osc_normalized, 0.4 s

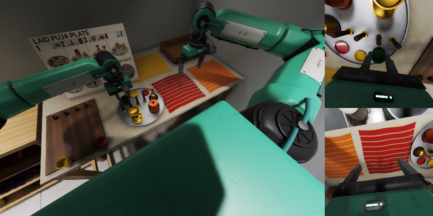R 430 -399 907, 0 0 -100, 0 100 0, 110. L 524 -56 800, 0 0 -100, 0 100 0, 39. Base. Head -32 57. Camera 114 -39 1260, 46 -28 -84, -53 -85 0

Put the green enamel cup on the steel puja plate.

[0.000, 0.000, 0.000, 0.000, 0.000, 0.000, -1.00, 0.001, -0.003, -0.026, 0.000, 0.000, 0.000, 0.34, 0.000, 0.000, 0.000, 0.000, 0.000]
